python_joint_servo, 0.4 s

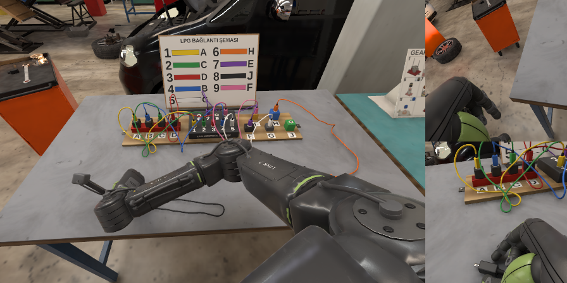R joints 60 10 -91 94 8 -96 154, 531 23 834, 54 36 -76, 55 -83 0, 11, tips 15 28 124, 15 65 125, 6 44 74, -10 40 66, -21 39 60. L joints 84 93 -70 127 78 -69 50, 401 364 1036, 3 -16 -99, -98 -18 0, 11, tips 15 -28 124, 15 -66 125, 6 -43 75, -10 -40 66, -22 -39 59. Torso joints 405. Base. Head -33 45. Camera 90 -41 1376, 59 -38 -71, -54 -84 0
right.servo_j([1.049, 0.182, -1.589, 1.638, 0.147, -1.670, 2.694])
right.gripper.move(0.011)
right.move_thumb(0.015, 0.028, 0.124)
right.move_index(0.015, 0.065, 0.125)
right.move_middle(0.006, 0.044, 0.074)
right.move_ring(-0.010, 0.040, 0.066)
right.move_little(-0.021, 0.039, 0.060)
left.servo_j([1.457, 1.626, -1.215, 2.221, 1.355, -1.204, 0.881])
left.gripper.move(0.011)
left.move_thumb(0.015, -0.028, 0.124)
left.move_index(0.015, -0.066, 0.125)
left.move_middle(0.006, -0.043, 0.075)
left.move_ring(-0.010, -0.040, 0.066)
left.move_little(-0.022, -0.039, 0.059)
torso.move(0.405)
base.move(0.000, 0.000, 0.000)
head.move(-0.572, 0.790)

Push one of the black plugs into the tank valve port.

right.servo_j([1.038, 0.173, -1.582, 1.612, 0.136, -1.654, 2.686])
right.gripper.move(0.005)
right.move_thumb(0.015, 0.033, 0.124)
right.move_index(0.015, 0.061, 0.125)
right.move_middle(0.006, 0.044, 0.075)
right.move_ring(-0.010, 0.041, 0.066)
right.move_little(-0.021, 0.039, 0.059)
left.servo_j([1.457, 1.624, -1.215, 2.217, 1.356, -1.204, 0.878])
left.move_little(-0.021, -0.040, 0.059)
head.move(-0.571, 0.790)
